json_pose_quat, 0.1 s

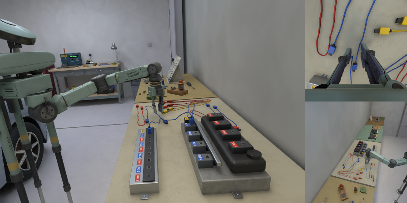R 747 321 56, 1 -1 -100, 71 71 0, 27. Base. Camera 1067 -760 447, -29 91 -29, 96 28 -8
{"arm": {"position": [0.747, 0.321, 0.056], "rotation": [0.008, 0.383, 0.924, -0.004], "gripper": 0.027}, "base": [0.000, 0.000, 0.000]}

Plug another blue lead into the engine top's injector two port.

{"arm": {"position": [0.772, 0.304, 0.055], "rotation": [0.052, 0.413, 0.909, -0.024], "gripper": 0.028}, "base": [0.000, 0.000, 0.001]}
